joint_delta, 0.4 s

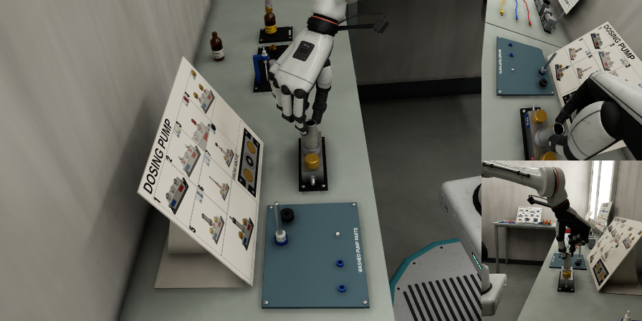R joints 35 -6 109 14 83 -110, 490 -136 123, 1 -1 -100, 77 64 0, 12, tips 21 41 177, 23 85 179, 9 64 99, -14 59 88, -31 58 79. Torso joints 353. Camera 636 726 793, 1 -76 -65, -99 10 -14

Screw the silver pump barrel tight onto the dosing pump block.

R499499501499500502501t486501500i514500500m500500499r500500499l500500500
